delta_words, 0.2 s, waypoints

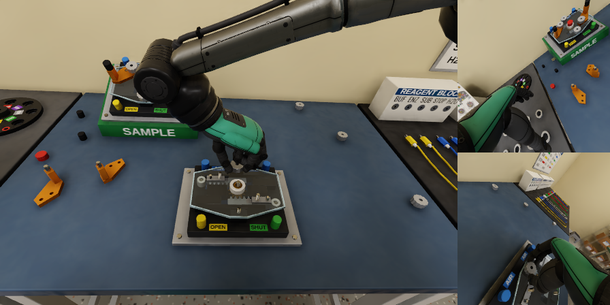R 34 310 298, 4 100 1, 99 -4 16, 18, tips 8 30 124, 25 63 125, 6 62 125, -10 42 56, -22 41 51. L -441 224 211, 0 100 0, 10 0 -100, 96, tips 15 12 123, 21 -106 124, 4 -106 125, -13 -107 122, -28 -104 102. Base. Head -16 32. Camera 378, 4 69 73, 100 -6 0

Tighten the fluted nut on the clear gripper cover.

R away 2 tipleft 1 open 2t501500500i500502500m500502500r500499501l501499501 L right 0t500500500m500500500 B500500500 E499500
